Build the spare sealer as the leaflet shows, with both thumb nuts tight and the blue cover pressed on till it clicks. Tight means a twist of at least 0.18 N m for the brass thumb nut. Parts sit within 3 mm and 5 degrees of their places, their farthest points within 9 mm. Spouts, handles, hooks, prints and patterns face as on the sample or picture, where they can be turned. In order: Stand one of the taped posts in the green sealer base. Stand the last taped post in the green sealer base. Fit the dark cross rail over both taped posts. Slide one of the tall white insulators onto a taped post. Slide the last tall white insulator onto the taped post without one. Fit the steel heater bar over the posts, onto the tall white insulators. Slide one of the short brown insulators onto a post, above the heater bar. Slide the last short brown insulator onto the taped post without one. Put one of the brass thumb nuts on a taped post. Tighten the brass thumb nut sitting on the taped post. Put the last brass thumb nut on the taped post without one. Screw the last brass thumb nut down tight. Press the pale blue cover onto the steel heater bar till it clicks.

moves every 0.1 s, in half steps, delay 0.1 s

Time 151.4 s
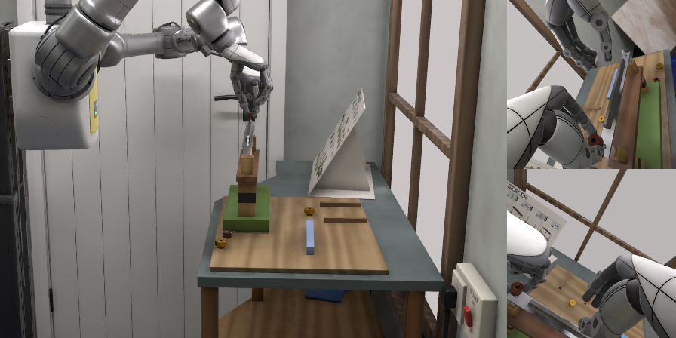C515 R499577718501599513600499500022t515531634i525570636m506570635r489570631e467474643 L499591749501600502435500576006t516465633i517434634m507452568r489453560e434553841

L500518498
L500524498
L498522498i501511497
L498516498
L498508498
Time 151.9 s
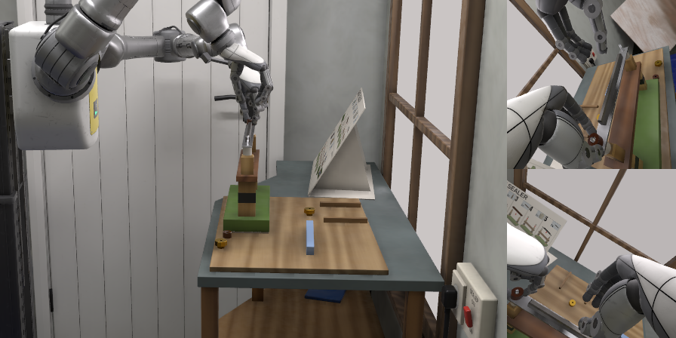C515 R499577718501599513600499500022t515531634i525570636m506570635r489570631e467474643 L499596750501600502435500576006t516464633i517433635m507452568r489453560e434556841

hold
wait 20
Lt501489497
Lt501489497
Lt501489497
Lt501489497
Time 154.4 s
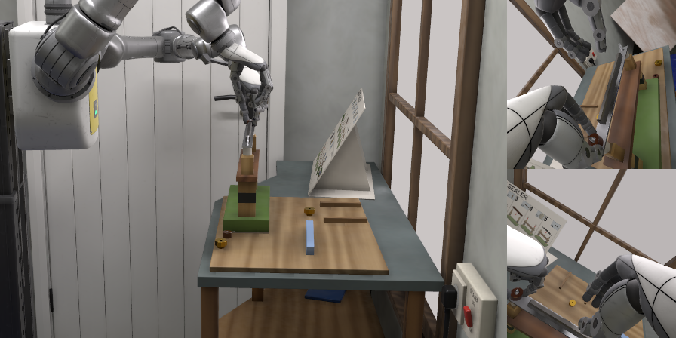C515 R499577718501599513600499500022t515531634i525570636m506570635r489570631e467474643 L499596750502600501435500576006t516464633i517433635m507452568r489453560e434557841

Lt501489497
Lt501489497
Lt501489497
Lt501489497
Lt501489497
Lt501489497
Lt501489497
Lt500489497
Lt500489497
Lt500489497
Lt500489497
Lt500489497
Lt500489497
Lt500489497
Lt500489497
Lt500489497
Lt500489497
Lt500489497
Lt500489497
Lt500489497
Lt500489497
Lt500489497i502512497
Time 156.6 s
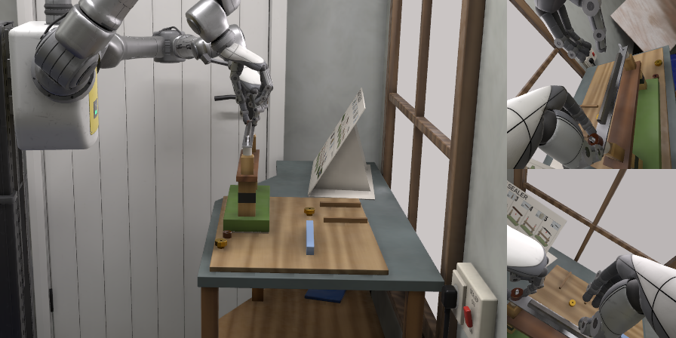C515 R499577718501599513600499500022t515531634i525570636m506570635r489570631e467474643 L499596750502600501435500576006t516464634i517433635m507452568r489453560e434557841

Lt500489496
Lt500489497i502511497
Lt500489496
Rt499498501i499504501m500498499 Lt500489496
Rt498487502i498517502m499486488r499491495 Lt500489496
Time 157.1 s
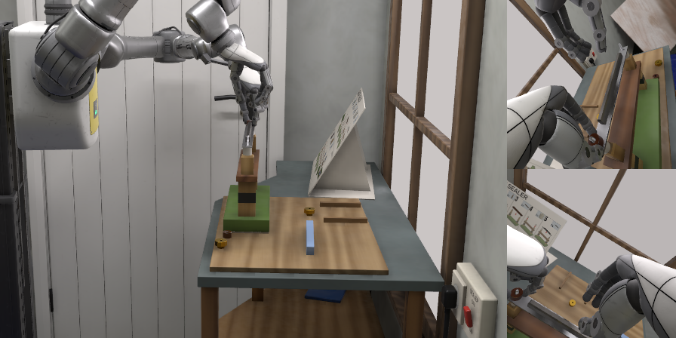C515 R499577718501599513600499500023t515531634i525570636m506570635r489570631e467474643 L499596750502600501435500576006t516465634i517433635m507452568r489453560e434557841

Rt495472501i495531501m499480470r499476478 Lt500489497
Rt494464498i495536498m500480456r500472455 Lt500489497
Rt496471497i494526497m501491463r499483451 Lt500489497
Ri495513497m501499480r501496468 Lt500489497
Rm501499492r501502485 Lt500489497
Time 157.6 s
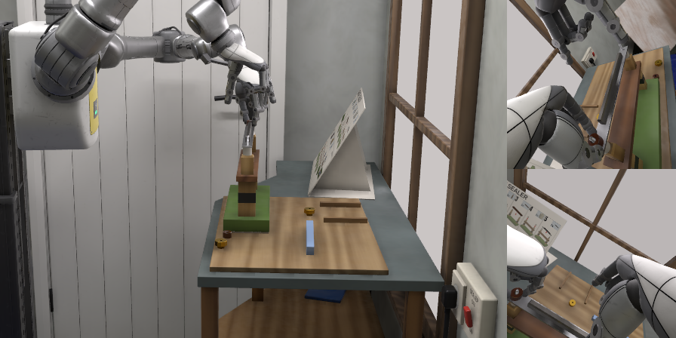C515 R499577718501599513600499500069t509493634i519611635m506547588r488541581e467474643 L499596750502600501435500576006t516465634i517433635m507452568r489453560e434557841

Rm500500494r501501493 Lt500489497
Lt500490497i501509497
Lt500496499i500504499
Lt500501500i500499500
hold
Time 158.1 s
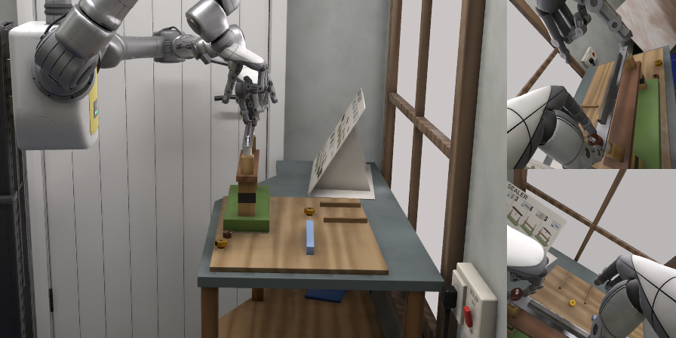C515 R499577718501599513600499500073t509490633i516612634m506547580r489543571e467474643 L499596750502600501435500576007t516465634i517433635m507452568r489453560e434557841

Li500499500
Lt500501500i500499500
Lt500502500i500497500
Lt499507500i500493500m500500502r500501502
Lt499507500i500490500r500501505
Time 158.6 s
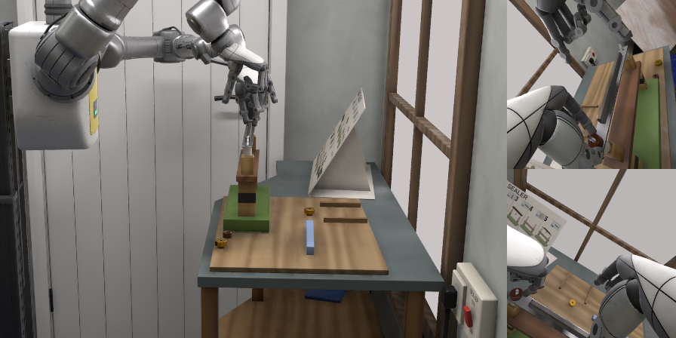C515 R499577718501599513600499500073t509490633i516612634m506547580r489543571e467474643 L499596750502600501435500576010t516468634i517431635m507452568r489453560e434557841

Li499490500m500502508r500501506
Li499492500m500502508r500501506
L500502496i499498500m500501508r500501505
R498500496t500503500i500495501 Li500502500m500499505r500502504
R494502481t501506500i500491501 L498492498i500503500r500501503
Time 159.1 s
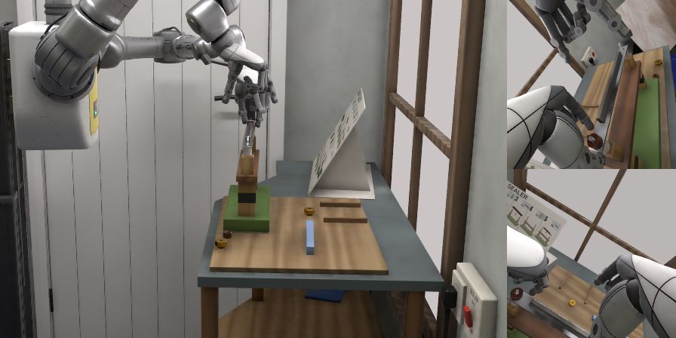C515 R499577718501599513600499500073t509490633i516612634m506547580r489543571e467474643 L500597749501600502435500576021t515474634i516420635m507454578r489455569e434557841

R487502461500502500500t501509501i500489501 L498482498i500503500r500501502
R480502434500508500500t502510500i500490500 L498466496
R475502412498512500500t502510500i500490500e477488442 L497454494
R471506399496516500500t502511500i500489500e474488439 L497440494e506454497
R469510397494518503500t502510500i500489500e476492438 L498430496
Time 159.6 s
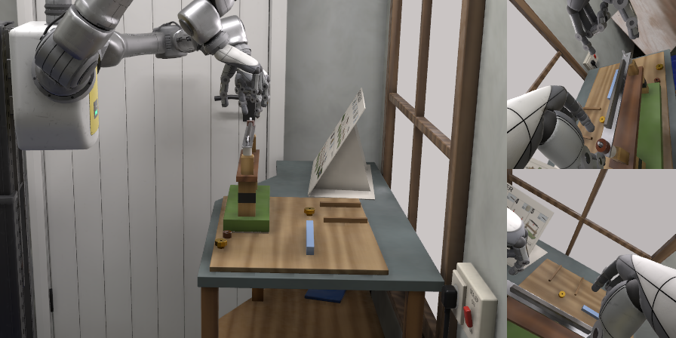C515 R495577703502599513600499494051t511504634i516596635m506547580r489543571e464472634 L499589749502600501435500576020t514474634i516423635m507453580r489457571e434553841

R471524399494520503500t502511500i500489500e486498449 L498438498
R474540404494520503500t502511500i500489500e497506462 L498456498
R475560414492520503500t502510500i500495500e514516486 L500476500
R479578428492520503500t501508500i500495500e534526512 L500492500
R485592447494520501500t499498500
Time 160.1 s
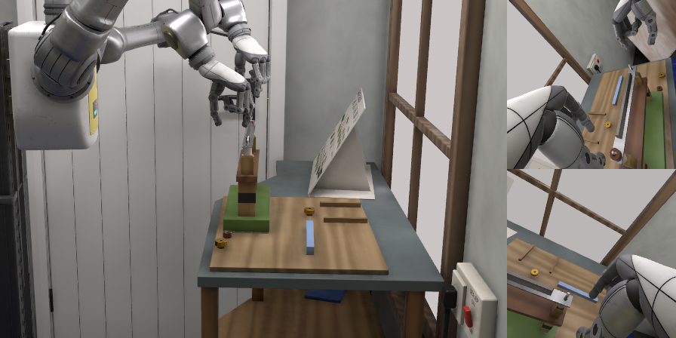C515 R489586679501600508597501477028t514520634i516581635m506547580r489543571e461472623 L499577749502600502434500576020t514474634i516424635m507453580r489457571e435544840

R489600463494520501500t500503500i501490499m500500498r500501499
R491606479494520501500t500498500i500498500m501500500r500500501
R493608491494520501500t501504500m500500501r500500501e581582585
R496608497494520501500t500505500i500497500m500500501r500500501e573592584
R498608498494520501500t500500501i499500500e565600571
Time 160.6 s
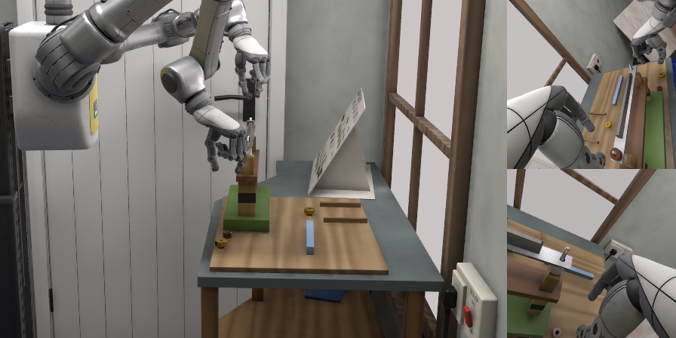C515 R487613672501600503592501460024t514522634i517577635m507547580r489543572e480489638 L500577749501600502435500576020t514474634i516424635m507453580r489457571e435544840

R498604498496518500500t499500500e555602556
R498600498496514500500t500499500e546596545
R498580498498508500500t500501500e532578530
R498558498i500501500e518552518
R498532496t500501500
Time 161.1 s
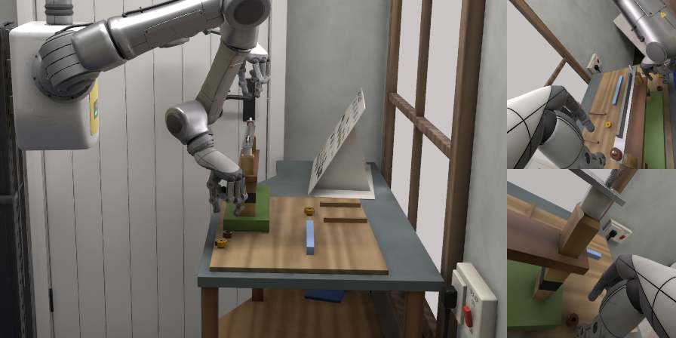C515 R487635672500600500586500449022t514523634i516576635m507547580r489544572e494514653 L499577749502600502435500576020t514474634i516424635m507453580r489457571e435544840

hold
R498502498
hold
hold
R498514498
R498530498500502500500
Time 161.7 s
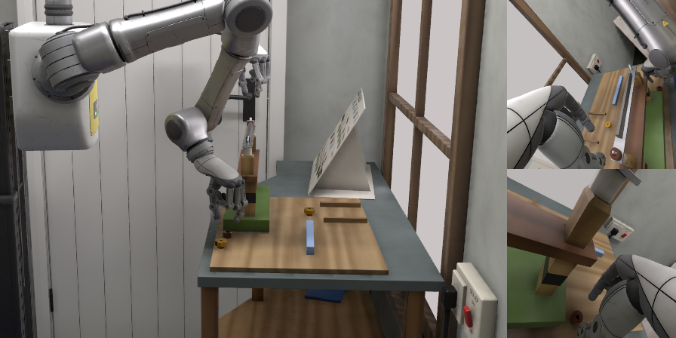C515 R487639672500600500586500449022t514524634i516577635m507547580r489544572e495518655 L499577749502600502435500576020t514474634i516424635m507453580r489457571e435544840

R498538498
R500536498
R498532498
R498526498
R498516498
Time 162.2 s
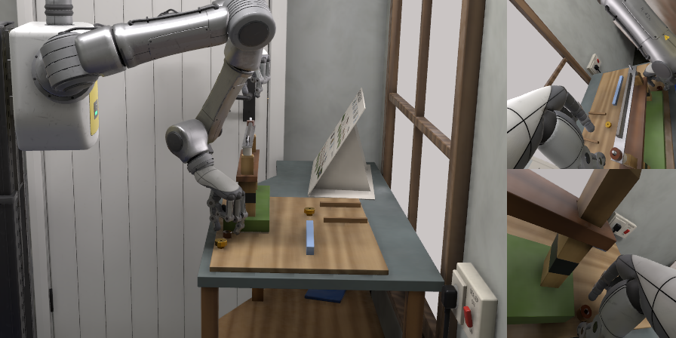C515 R487647672500600500586500448022t514524634i516577635m507547580r489544572e497527656 L499577749501600502435500576020t514474634i516424635m507453580r489457571e435544840

hold
hold
Rt500501500i500499500
Rt501505500i500496500
Rt501508500i500492500
Rt502510500i500490500
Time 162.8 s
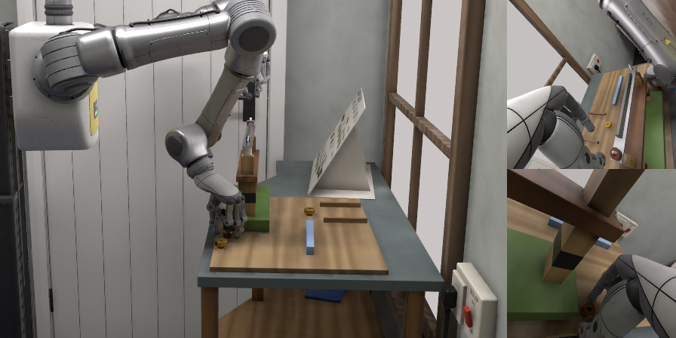C515 R487649672500600500586500448020t514525634i516577635m507547580r489544572e498529657 L499577749502600502435500576020t514474634i516424635m507453580r489457571e435544840

Rt500502499i500497499
Rt501507498i501492498m500500498r500500498
Rt501511497i502488497m500500496r500500497
Rt501513497i501488497r500500497
Rt501511497i501490497m500500497r500500497
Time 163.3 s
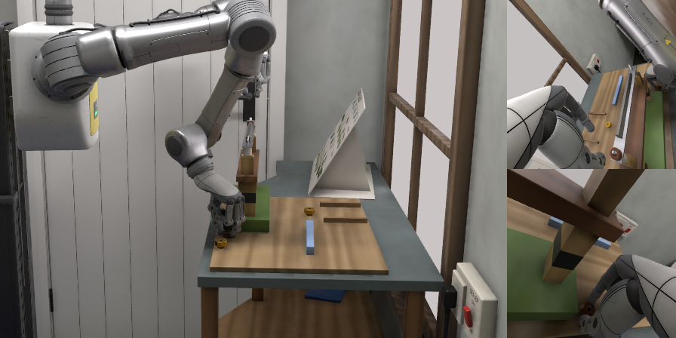C515 R487649672500600500586500448006t516535633i517567635m507547578r489544570e498529657 L499577749501600502435500576020t514474634i516424635m507453580r489457571e435544840

Rt500511497m500500497r500500497
Rt501511497m500500497r500500497
Rt501511497m500500497r500500497
Rt501511497m500500497r500501497
Rt500511497m500500497r500501497
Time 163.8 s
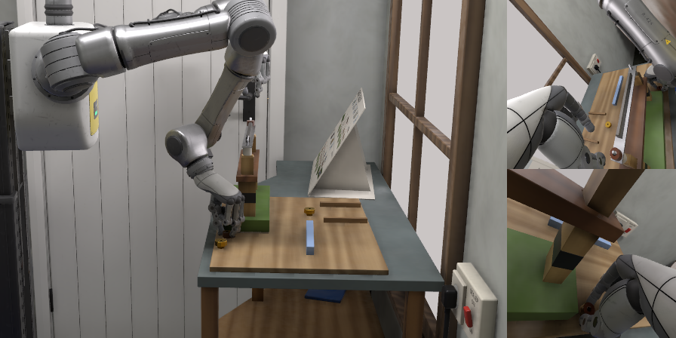C515 R487649672500600500586500448005t516535633i517566635m507547573r489544565e498529657 L499577749501600502435500576020t514474634i516424635m507453580r489457571e435544840

R500490498t500511497m500500497r500501497
R500474498t500510497m500500497
R498448498500502500500t500510497m500501498r500501498
R498424498500506500500t500510497i502490497m500501498e477414479
R498402500500512500500t500510497m500501499r500502499e468396470
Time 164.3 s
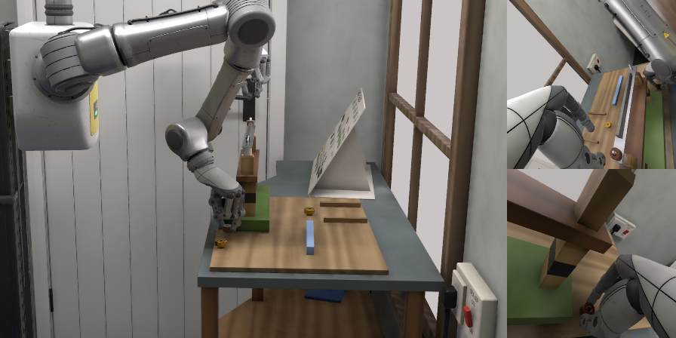C515 R487643672500600500585500448005t516535633i517567635m507548569r489545561e496523655 L499577749501600502435500576020t514474634i516424635m507453580r489457571e435544840

R500392502500516500500t500510497e459390461
R503388506500516500500t500510497e452392454
R507390509500516500500t500510497e448400450
R512390515498518500500t500510497e446410452
R515390520498518502500t500510497e444422456
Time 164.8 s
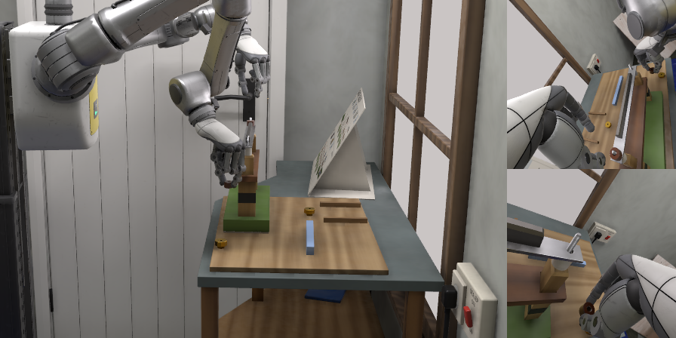C515 R488616674501600500578499438006t516535633i517567635m507548568r489547560e486497646 L499577749501600501435500576020t514474634i516424635m507453580r489457571e435544840

R522394532500518502500t500510497
R529402541500518500500t500510497
R536418550500516500500t500510497
R539440556500512500500t500510497
R529480541500508500500t500510497
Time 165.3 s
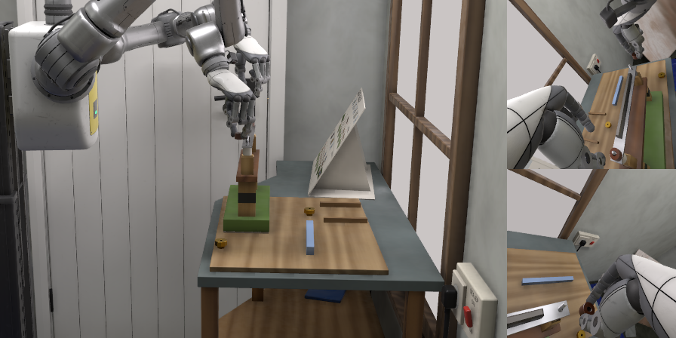C515 R494589683500600499567499426006t516535633i517567635m507548568r489547560e475482640 L499577749502600502435500576020t514474634i516424635m507453580r489457571e435544840

R514514518t500510497
R504524503t500510497
R500514498t500510497
R498504496t500510497
Rt500510497
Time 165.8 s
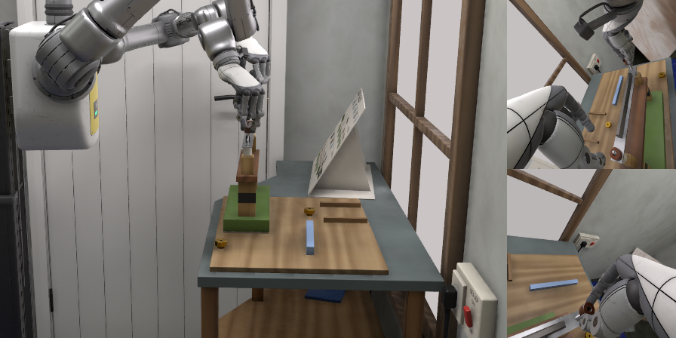C515 R499589689500600499565499424006t516535633i517567635m507548568r489547560e476484644 L500577749501600502435500576020t514474634i516424635m507453580r489457571e435544840

Rt500510497
R498506496498500498500t500510497
R496510497496500497500t500510497
R494512497t500510497e498498518
R496512499t500510497
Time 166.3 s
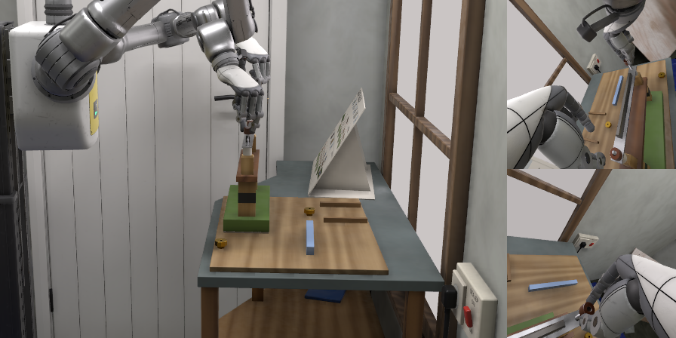C515 R498590688501600498565498424006t516535633i517567635m507548568r489547560e476484646 L499577749501600502435500576020t514474634i516424635m507453580r489457571e435544840

R498512498t500510497
R498512496t500510497
R498508496t500510497
Rt500510497
R498502498t500510497
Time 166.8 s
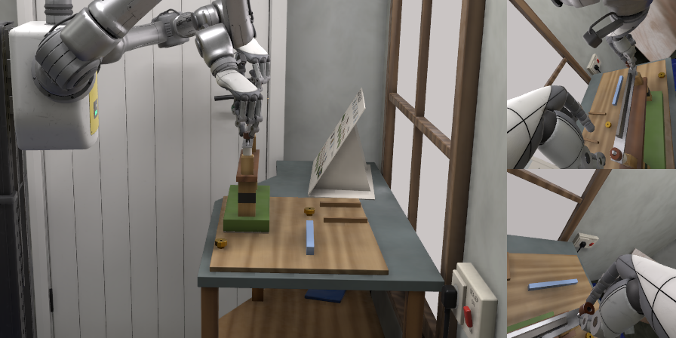C515 R498592688501600497565497424006t516535633i517566635m507548568r489547560e477484648 L499577749501600502435500576020t514474634i516424635m507453580r489457571e435544840

Rt500510497
Rt500510497
R498510498t500510497
R498522500498500500500t500510497
R498524500t500510497
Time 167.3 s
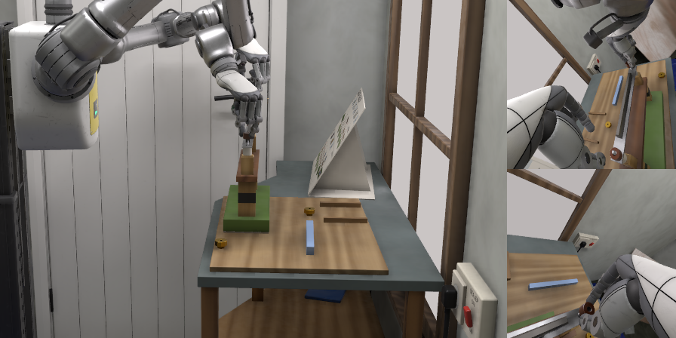C515 R498593688501600497565497424006t516535633i517567635m507548568r489547560e477485648 L499577749502600502435500576020t514474634i516424635m507453580r489457571e435544840

R500518498t500510497
R498510498t500510497
R498506496t500510497
Rt500510497 L498500496
Rt500510497
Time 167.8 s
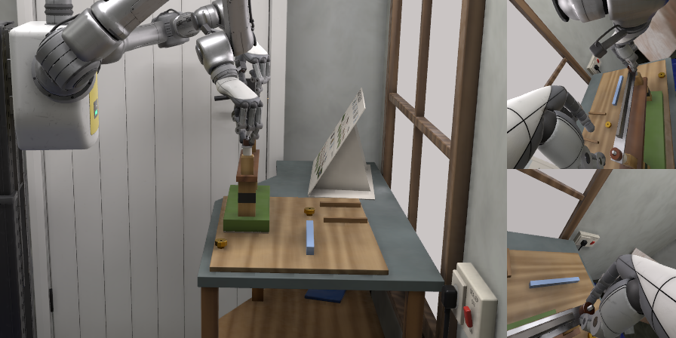C515 R498596689501600496565496424005t516536633i517567635m507548568r489547560e479487651 L499577749502600502435500576020t514474634i516424635m507453580r489457571e435544840

Rt500509498i501491498
Rt500504499i500496499
Rt500499500i500500499
Ri500500499
Rt500499500i501500500
R498502498t500498500i501500500
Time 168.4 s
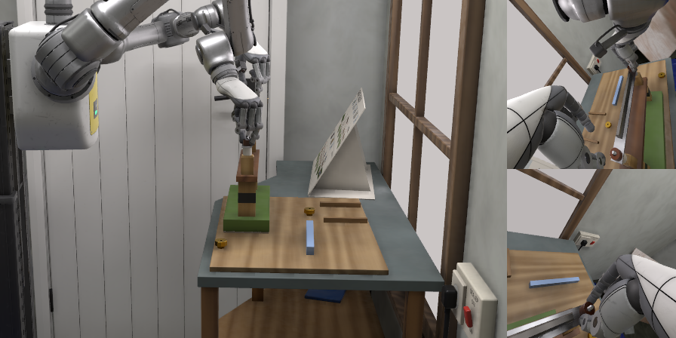C515 R498596689501600496565496424007t516535633i517568635m507548568r489547560e479487651 L499577749502600502435500576020t514474634i516424635m507453580r489457571e435544840

Rt499497500i500502500
Rt499491500i500506500m500499502r500499502
Rt498489501i499508501m500499506r500498506
Rt498488501i499506501r500497507
Rt499496500m500500507r500498507
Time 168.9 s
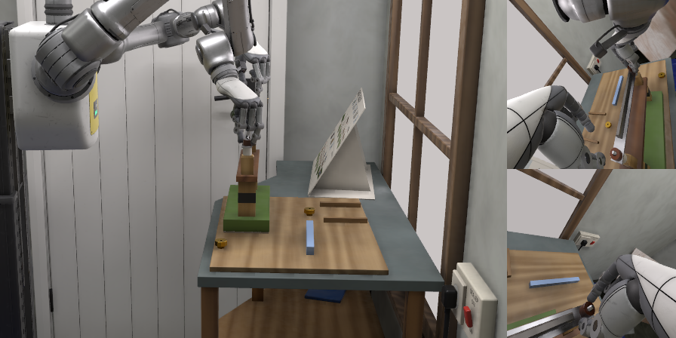C515 R498596689501600496565496424017t515528633i517574635m507547570r489546562e479487651 L499577749501600502435500576020t514474634i516424635m507453580r489457571e435544840

R498492498m500500506r500499505
R498478498t500502500m500500502
R498454498m500500502r500500502
R498436498m500500502
R496436499
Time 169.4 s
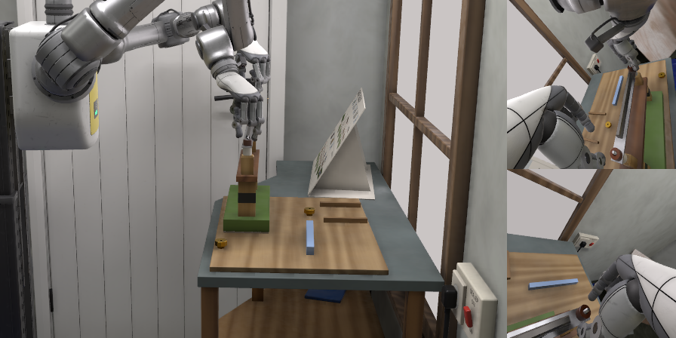C515 R498592689501600496565496424022t514524634i517577636m507547577r489544570e477485649 L499577749501600502435500576020t514474634i516424635m507453580r489457571e435544840

R498448498m500500502e475474479
R498470498
R500488500
hold
hold
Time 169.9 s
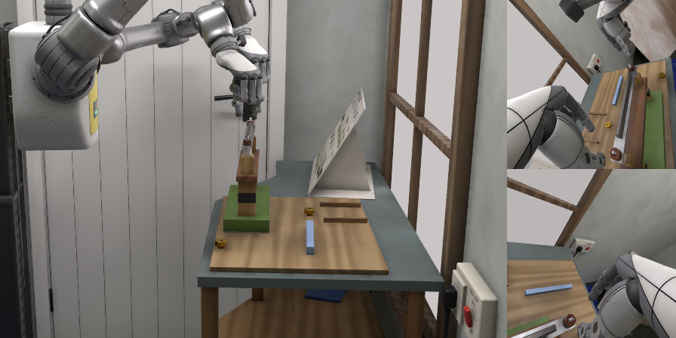C515 R498580689501600496565496424021t514524634i517577636m507547580r489544571e472479644 L499577749502600502435500576020t514474634i516424635m507453580r489457571e435544840

hold
R496502497t500498501i500504501m500500503r500500501
Rt498489502i501514502m499502518r500498510
Rt496477501i504525501m497522543r499507537
Rt495471498i507529498m496552550r498535556
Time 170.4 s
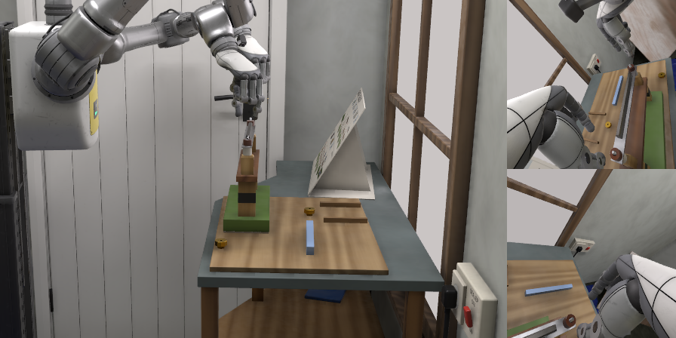C515 R498580689501600496565496424027t514521635i517582637m507546585r489543573e472479644 L499577749502600502435500576020t514474634i516424635m507453580r489457571e435544840

Rt496476497i507522497m500557536r499565548
Rm502545513r501562524
Rm503522501r501532505
Rr501515498
R500502498t501504501i500498501m501499500r500503499
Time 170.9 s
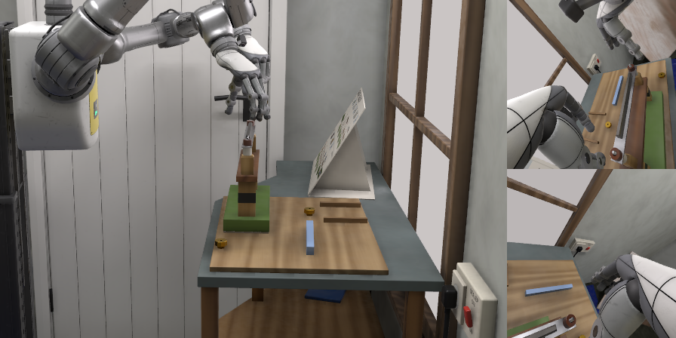C515 R498580689501600496565496424103t509490633i524613635m506607636r488605633e472479644 L499577749501600502435500576020t514474634i516424635m507453580r489457571e435544840

R511508505t501507501i500495501m500493500r500499499 L494502513
R526518515500504500500t502510501i500492501m500490500r500492500 L488502534500502502500
R544530531500510500500t502510500i500491500m500489500r500489500 L483504559498504502500
R560538543502518500500t502510500i500490500m500489500r500489500 L479508573498504502500
R571544550502522500500t502510500i500490500m500489500r500489500 L480514567498504500500
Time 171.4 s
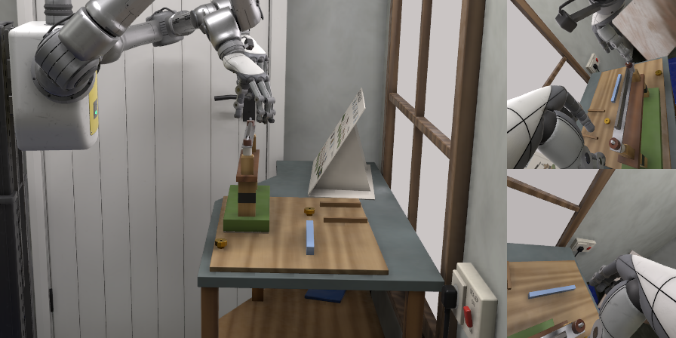C515 R503583693501600496562496422087t510500634i524604636m507602635r489603632e475483648 L497577756501600501436500577020t514474634i516424635m507453580r489457571e428543844

R575546549502526500500t502510500i500490500m500489500r500490500e536560564 L486518546
R572552548504528498500t502511500i500490500m500489500r500489500 L493514521
R570556546504528498500t502510500i500490500m500489500r500489500 L497506504500500502500
R566564542504526498500t501509500i500490500m500495500r500495500
R561572539504526498500t500502500i500496500m500496500r500495500
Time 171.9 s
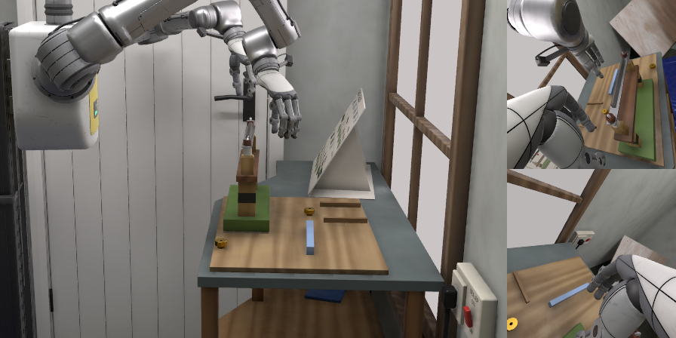C515 R520594705500600497545498411058t513514634i524590636m506586635r489588632e485499664 L495580767501600500437500578020t514474634i516424635m507453580r489457571e418542848

R553580536504526498500t500502500i500495500
R546586531502528498500
R535592524502526498500t500499500i500498500
R527600519504526498500t500499500i500499500e516620534
R518598512504524498500t500501500
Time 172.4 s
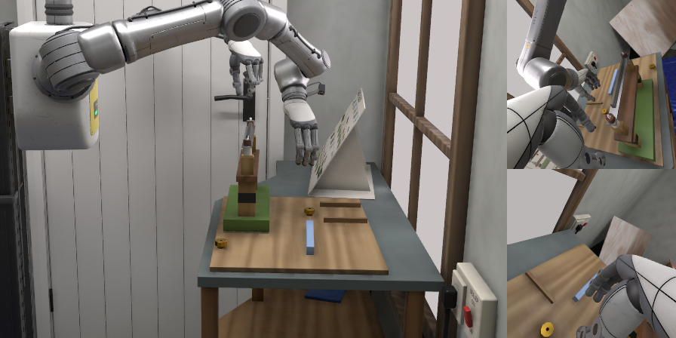C515 R535614715499600498522498402045t514520634i524581636m506581635r489582632e491525678 L495580767500600500437500578020t514474634i516424635m507453580r489457571e418542848

R511596505502520498500
R504578501502512498500
R500556500t500501500
R498530498502502498500t500501500
hold
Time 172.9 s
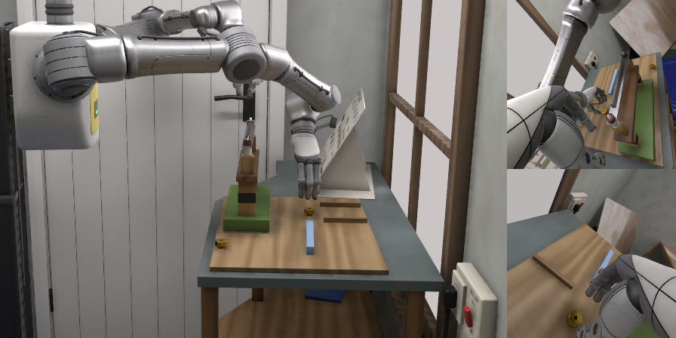C515 R539637718499600500505500400044t514520634i524580636m506581635r489581632e492548683 L495580767500600500437500578020t514474634i516424635m507453580r489457571e418542848

hold
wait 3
R498500496
hold
hold
R500516496
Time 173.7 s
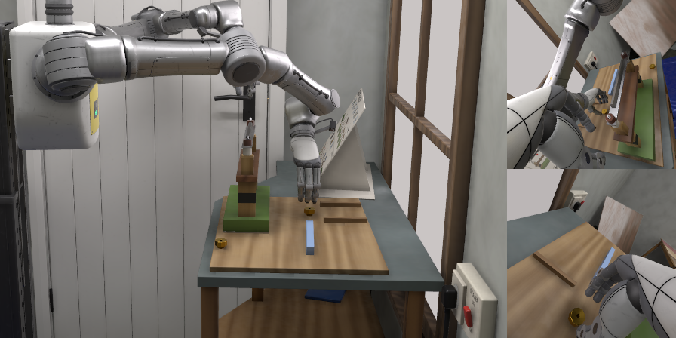C515 R539639718500600500505500400043t514521634i524580636m506581635r489581632e492549683 L495580767500600500437500578020t514474634i516424635m507453580r489457571e418542848

R500532498500500498500
R498540498
R498534498e496540502
R498528496
R498524496
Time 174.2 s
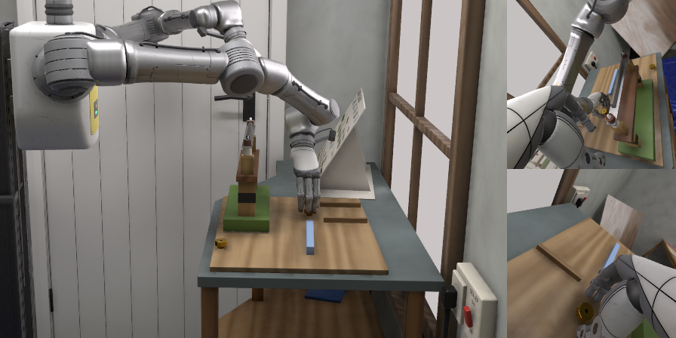C515 R539646718500600500505500400043t514521634i524580636m506581635r489581632e491555684 L495580767500600500437500578020t514474634i516424635m507453580r489457571e418542848

L498500496
hold
R498500498
Rt501503500i500495500m500496500r500496500
Rt501507500i500492500m500493500r500492500
Rt502510500i500489500m500490500r500489500
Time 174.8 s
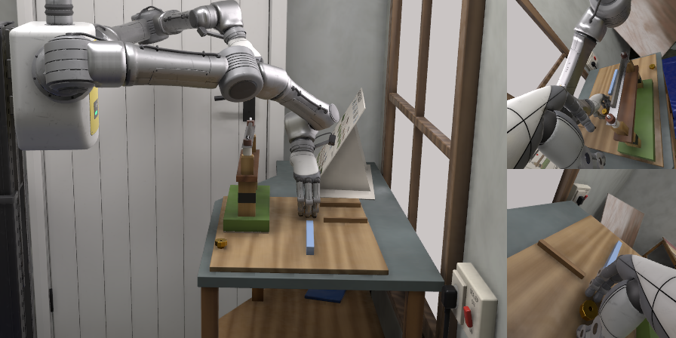C515 R539648718500600500505500400043t514521634i524580636m506581635r489581632e491558684 L495580767500600500437500578020t514474634i516424635m507453580r489457571e418542848

Rt502511500i500493499m500489500r500489500
Rt501509500i500493499m500495500r500494500
Rt500498500i500498500m500495500r500495499
Rt500504498i500496499m500498499r500496500
Rt501511496i499493498m500497498
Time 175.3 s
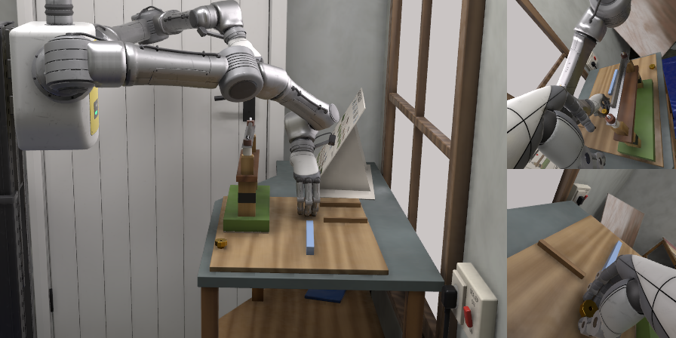C515 R539648718500600500505500400023t515530635i525570636m506570636r489568632e491558684 L495580767500600500437500578020t514474634i516424635m507453580r489457571e418542848

Rt502519495i499491497m500497498
Rt501517495m500496498
Rt501516496i499490497m500495498r500499500
Rt501515496m500494498
Rt501515496
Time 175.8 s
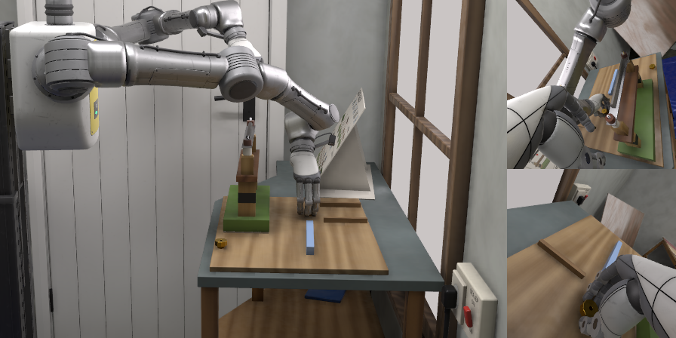C515 R539649718500600500505500400021t516532634i525569635m507569635r489564632e491558684 L495580767500600500437500578020t514474634i516424635m507453580r489457571e418542848

Rt501515496
Rt501515496
R498492496t501515496
R496476497t501516495
R493452493500496500500t501516495
R486428488500492500500t501516495
